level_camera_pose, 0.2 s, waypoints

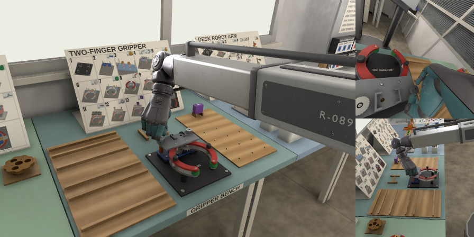R -30 446 679, 0 100 0, -20 0 -98, 11, tips 17 26 104, 18 69 105, 6 36 86, -8 31 78, -18 32 70. Base. Camera 510, 2 48 88, 100 -5 0
R493611420500600500480500402011t500500500i500500500m500500500r500500500l500500500 B500500500

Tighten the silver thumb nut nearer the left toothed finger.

R493611420500600499480500402006t500505500i500496500r500500499l500501501
